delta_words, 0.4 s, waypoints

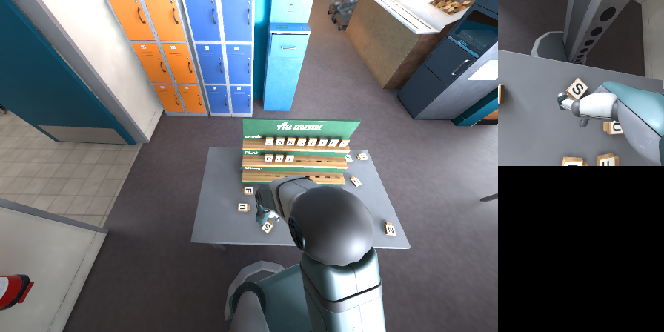R 93 774 236, 37 80 47, -49 60 -63, 0, tips 67 52 107, 20 42 64, 5 41 112. Base. Head 70 58. Camera 828, 0 84 54, 100 0 0

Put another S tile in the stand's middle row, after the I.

R left 17 down 19 near 36 tipaway 0t500500500i500500500m500500501 B500500500 E500500
